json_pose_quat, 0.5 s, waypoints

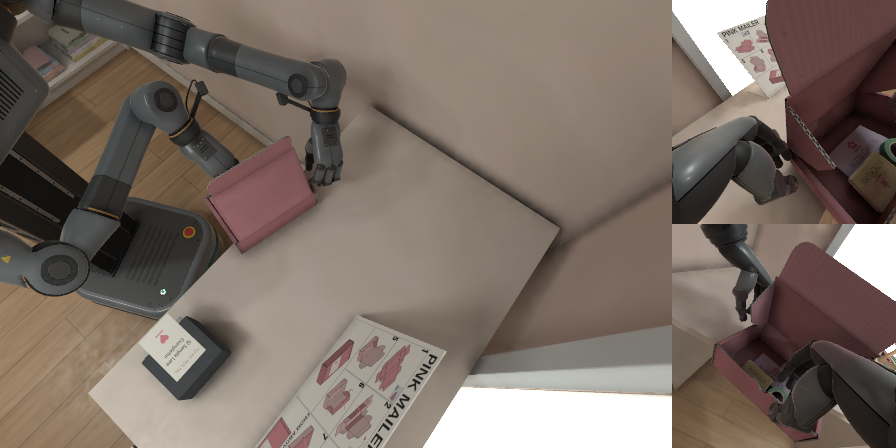R 467 121 98, 3 10 -99, 88 -47 -2, 30, tips 17 23 123, 26 70 124, 6 70 124, -15 71 121. L 644 178 83, -27 -13 -95, -59 80 6, 21, tips 17 -28 124, 25 -66 124, 6 -65 125, -14 -66 121. Base. Camera 805 -254 878, -9 37 -92, 97 25 1
{"right": {"position": [0.467, 0.121, 0.098], "rotation": [0.036, -0.857, -0.512, -0.041], "gripper": 0.030, "thumb": [0.017, 0.023, 0.123], "index": [0.026, 0.070, 0.124], "middle": [0.006, 0.070, 0.124], "ring": [-0.015, 0.071, 0.121]}, "left": {"position": [0.644, 0.178, 0.083], "rotation": [0.149, 0.314, -0.937, 0.017], "gripper": 0.021, "thumb": [0.017, -0.028, 0.124], "index": [0.025, -0.066, 0.124], "middle": [0.006, -0.065, 0.125], "ring": [-0.014, -0.066, 0.121]}, "base": [0.000, 0.000, 0.000]}

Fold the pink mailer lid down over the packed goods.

{"right": {"position": [0.469, 0.120, 0.061], "rotation": [0.040, -0.887, -0.461, -0.001], "index": [0.025, 0.070, 0.124]}, "left": {"position": [0.642, 0.179, 0.074], "rotation": [0.151, 0.316, -0.937, 0.005], "gripper": 0.022, "thumb": [0.017, -0.027, 0.123], "index": [0.025, -0.068, 0.126], "middle": [0.006, -0.066, 0.125]}, "base": [0.000, 0.000, -0.001]}
